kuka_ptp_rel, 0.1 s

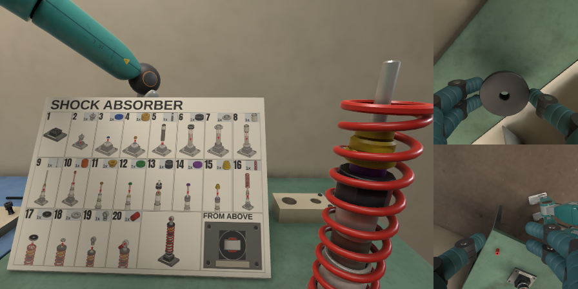R joints 108 99 -76 129 -65 93 69, 323 -300 307, -1 0 -100, -97 25 0, 46, tips 0 -32 145, 12 31 146, -12 31 147. L joints 93 95 -116 90 -71 54 -88, 396 541 66, 0 -1 -100, -5 -100 1, 50, tips 0 33 145, 12 -33 146, -12 -34 147. Torso joints 472. Base. Head 46 17. Camera 173 67 290, 67 69 -29, 72 -70 0

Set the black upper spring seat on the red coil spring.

R: GRIP(46.7)
L: PTP_REL {A1 2.39, A2 1.75, A3 1.61, A4 1.45, A5 -1.09, A6 4.17, A7 1.25}
L: GRIP(35.3)
